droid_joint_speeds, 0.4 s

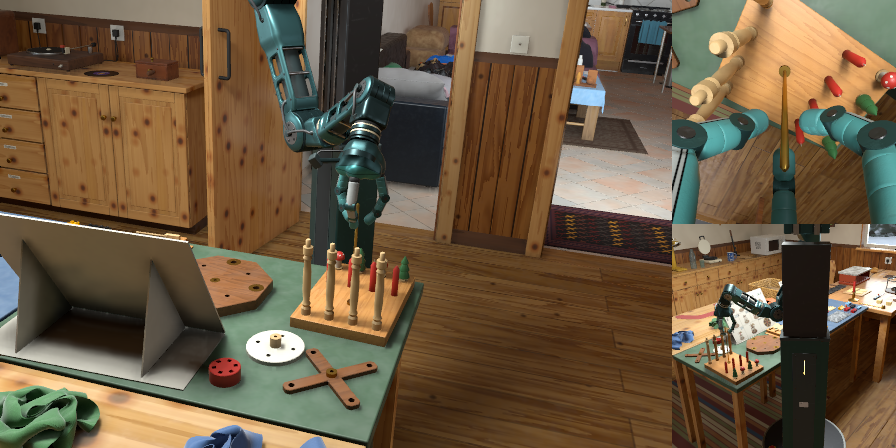R joints -108 22 104 -32 -98 -139, 3 432 1001, 0 0 -100, -59 -81 -1, 28, tips 0 -22 152, 19 11 152, -19 11 152. Torso joints 775. Base. Camera 461 1592 1502, -31 -87 -38, -95 32 5

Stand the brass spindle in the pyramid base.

[0.00, -0.06, -0.09, 0.01, 0.13, 0.08, 0.81, 0.000, 0.000, 0.000, 0.000, 0.000, 0.000, 0.000, 0.000, 0.000, 0.000, 0.000, 0.000, 0.000]
